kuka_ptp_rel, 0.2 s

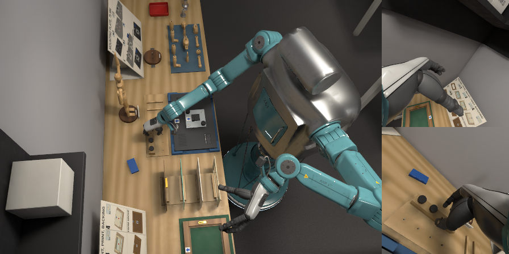R joints 31 13 -22 74 -1 -66 39, 575 -239 81, -1 0 -100, 95 -30 -1, 22, tips 15 21 124, 16 73 125, 7 44 74. L joints -16 120 45 125 65 -72 156, 510 310 608, 79 -37 -49, -37 -92 11, 96, tips 15 12 123, 21 -106 124, 4 -106 125. Torso joints 391. Base. Camera 705 472 1591, -19 -40 -90, -92 38 3

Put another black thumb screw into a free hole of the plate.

R: PTP_REL {A1 0.51, A2 -0.28, A3 -0.03, A4 -1.01, A5 -0.06, A6 0.43, A7 -0.06}
R: GRIP(22.0)
L: PTP_REL {A1 -0.05, A2 0.00, A3 -0.02, A4 -0.06, A5 -0.02, A6 0.05, A7 -0.02}
